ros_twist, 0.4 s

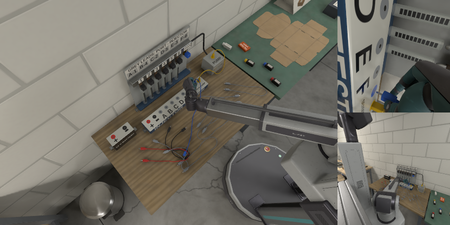R 750 271 864, 25 -85 -46, 96 29 -2, 0, tips 17 41 122, 15 66 123, 7 32 70, -8 29 64, -17 31 56. Base. Camera 199 753 1949, 38 -20 -90, -50 -87 -2

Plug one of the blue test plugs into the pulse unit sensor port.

twist: {linear: {x: -0.001, y: -0.001, z: -0.019}, angular: {x: 0.00, y: 0.00, z: 0.00}}
gripper: {position: 0.000}
thumb: {thumb_x: 0.000, thumb_y: 0.000, thumb_z: 0.000}
index: {index_x: 0.000, index_y: 0.000, index_z: 0.000}
middle: {middle_x: 0.000, middle_y: 0.000, middle_z: 0.000}
ring: {ring_x: 0.000, ring_y: 0.000, ring_z: 0.000}
little: {little_x: 0.000, little_y: 0.000, little_z: 0.000}
cmd_vel: {linear: {x: 0.000, y: 0.000}, angular: {z: 0.000}}
